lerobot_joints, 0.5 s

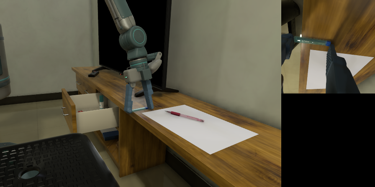R joints -23 70 84 146 -14 -80, 653 226 476, 28 -3 -96, 67 72 18, 75. Torso joints 3. Camera 807 -428 704, -27 93 -26, 96 28 3
{"j1.pos": -22.9, "j2.pos": 69.5, "j3.pos": 83.8, "j4.pos": 145.8, "j5.pos": -14.2, "j6.pos": -80.3, "grip.pos": 83, "t1.pos": 2.5}

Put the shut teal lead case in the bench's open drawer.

{"j1.pos": -24.0, "j2.pos": 66.4, "j3.pos": 87.9, "j4.pos": 142.7, "j5.pos": -14.2, "j6.pos": -78.3, "grip.pos": 78, "t1.pos": 2.5}
